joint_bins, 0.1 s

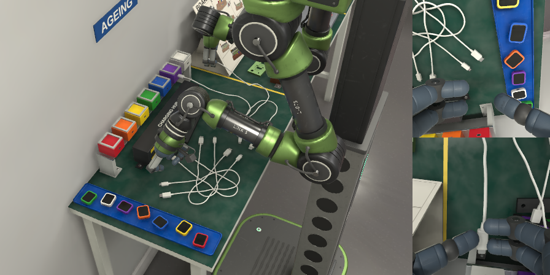R joints -9 -6 112 -43 -100 -103, 428 -246 127, 0 -4 -100, -22 98 -4, 5, tips 0 -11 129, 12 11 131, -12 12 131. L joints 3 -32 139 -34 -82 -109, 314 285 174, 19 -6 -98, 29 96 0, 25, tips 0 22 130, 12 -21 131, -12 -21 131. Torso joints 777. Base. Camera -217 1102 1292, 31 -62 -72, -90 -44 0

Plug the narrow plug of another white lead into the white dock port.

128 134 117 129 129 135 0 128 128 128 128 128 128 128 128 128 128 128 128 128 128 128 51 128 128 128 128 128 128 128 128 128 128 128 128 128
